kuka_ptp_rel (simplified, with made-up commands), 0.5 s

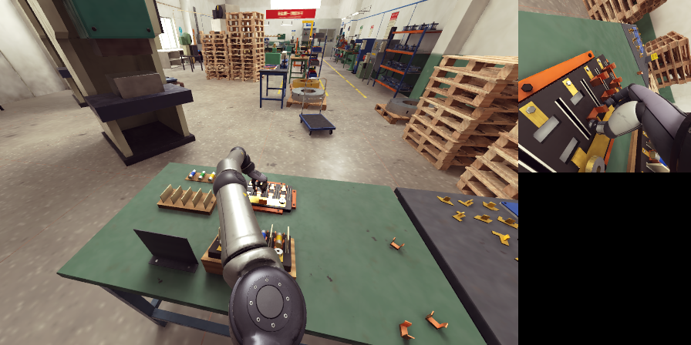R joints 96 58 -52 32 14 -88 101, 165 -668 889, 0 18 -98, -100 0 0, 13, tips 13 20 104, 13 55 106, 6 38 52, -8 36 46. Torso joints 771. Base. Head -80 38. Camera 65 -88 1456, 14 -78 -62, -98 -17 0

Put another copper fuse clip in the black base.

PTP_REL {A1 0.73, A2 -0.47, A3 -0.51, A4 0.67, A5 -0.10, A6 0.08, A7 0.05}
GRIP(18.4)
SET_thumb({thumb_x -0.8, thumb_y -15.7, thumb_z 2.8})
SET_index({index_x -1.2, index_y 16.5, index_z 3.3})
